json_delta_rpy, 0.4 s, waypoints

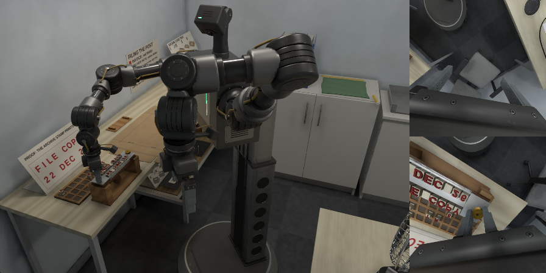R 569 -51 123, 0 0 -100, -3 100 0, 22. L 355 524 453, 0 0 -100, 0 100 0, 110. Base. Camera 499 1115 976, -28 -81 -52, -94 33 -2

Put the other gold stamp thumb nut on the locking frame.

{"right": {"position": {"x": 0.1, "y": 0.2, "z": -0.2}, "rotation": {"roll": 0.0, "pitch": 0.0, "yaw": -1.7}, "grip": 0.34}, "left": {"position": {"x": -0.2, "y": 0.1, "z": -0.2}}}
